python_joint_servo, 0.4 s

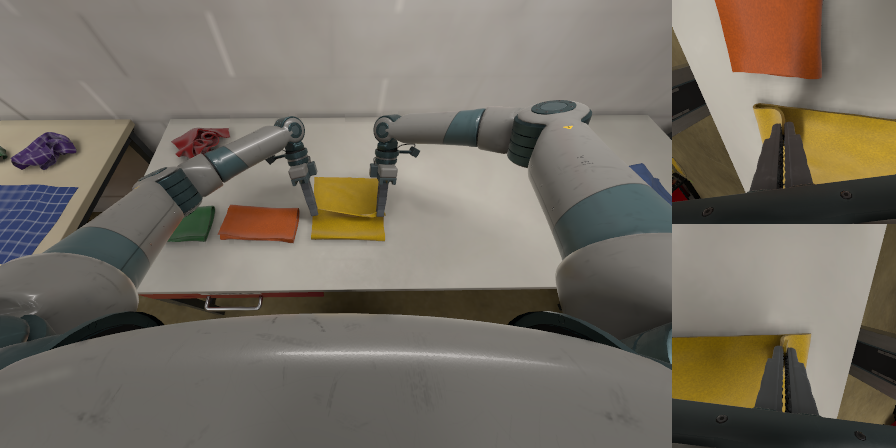R joints 75 24 -107 76 108 -84 -40, 521 -147 874, -54 1 -84, -84 1 54, 4. L joints 54 21 -69 73 90 -98 -38, 525 72 873, -53 -23 -82, 84 -2 -54, 4. Torso joints 842. Base. Head 0 62. Camera 122 0 1547, 47 0 -89, 0 -100 0
right.servo_j([1.314, 0.412, -1.871, 1.323, 1.891, -1.467, -0.703])
right.gripper.move(0.004)
left.servo_j([0.951, 0.359, -1.211, 1.282, 1.572, -1.703, -0.666])
left.gripper.move(0.004)
torso.move(0.842)
base.move(0.000, 0.000, 0.000)
head.move(0.000, 1.082)

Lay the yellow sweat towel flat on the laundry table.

right.servo_j([1.281, 0.349, -1.881, 1.162, 1.918, -1.505, -0.794])
right.gripper.move(0.002)
left.servo_j([0.956, 0.304, -1.220, 1.129, 1.568, -1.710, -0.751])
left.gripper.move(0.006)
